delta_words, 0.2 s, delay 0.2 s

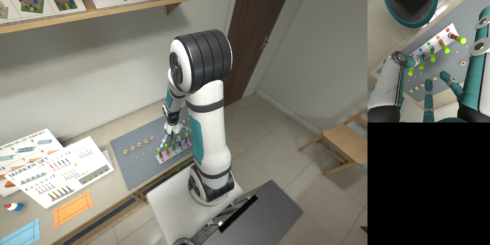R -58 742 450, 0 100 0, -55 0 84, 49, tips 0 -33 147, 113 -37 129, 19 26 146, -19 26 147, -111 -36 130. Base. Camera 1000, 0 80 60, 100 0 0

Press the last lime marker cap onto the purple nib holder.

done
